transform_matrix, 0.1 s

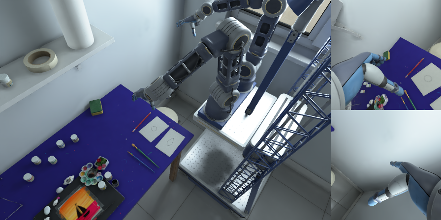R 606 -98 1041, 0 0 -100, 100 0 0, 81, tips 13 -11 103, 21 111 91, 4 128 87, -15 123 81. L 446 457 1013, 0 0 -100, -100 0 0, 81, tips 13 10 103, 18 -89 104, 3 -89 105, -11 -90 102. Camera 2 882 1796, 36 -47 -81, -77 -64 3
right matrix: 0.000 1.000 -0.002 0.606 1.000 0.000 0.000 -0.098 0.000 -0.002 -1.000 1.041; gripper: 0.081; thumb: 0.013 -0.011 0.103; index: 0.021 0.111 0.091; middle: 0.004 0.128 0.087; ring: -0.015 0.123 0.081
left matrix: 0.000 -1.000 -0.002 0.446 -1.000 0.000 -0.001 0.457 0.001 0.002 -1.000 1.013; gripper: 0.081; thumb: 0.013 0.010 0.103; index: 0.018 -0.089 0.104; middle: 0.003 -0.089 0.105; ring: -0.011 -0.090 0.102

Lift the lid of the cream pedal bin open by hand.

right matrix: 0.000 1.000 -0.001 0.605 1.000 0.000 0.000 -0.098 0.000 -0.001 -1.000 1.040; thumb: 0.013 -0.010 0.103; index: 0.022 0.116 0.086; middle: 0.004 0.131 0.083; ring: -0.015 0.124 0.079
left matrix: 0.000 -1.000 -0.001 0.446 -1.000 0.000 0.000 0.458 0.000 0.001 -1.000 1.013
